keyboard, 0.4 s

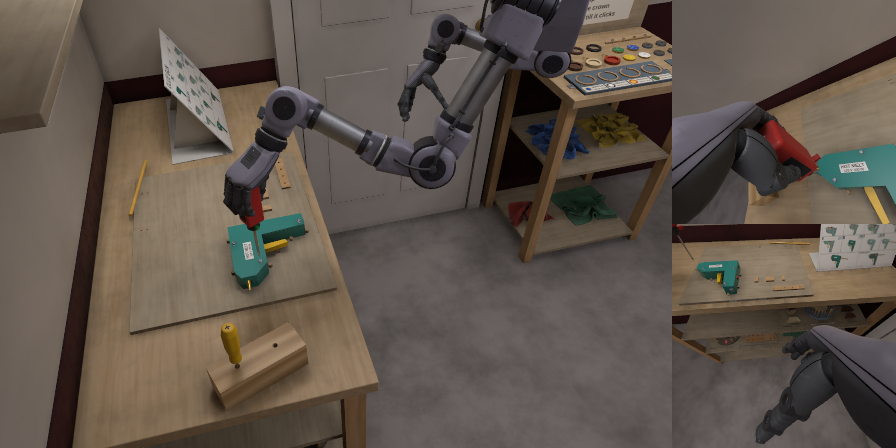R 221 796 1313, 26 82 -51, -91 39 16, 96, tips 15 -12 123, 26 105 124, 5 106 125, -16 106 122, -40 102 103. L -208 727 861, -1 100 0, 80 0 59, 35, tips 18 -24 124, 23 -74 125, 5 -73 125, -12 -66 122, -32 -66 109. Base. Camera 1846, -2 68 73, 100 4 0

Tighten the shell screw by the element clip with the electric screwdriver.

L> a3 f7 w13 x15 index 0 1 -1
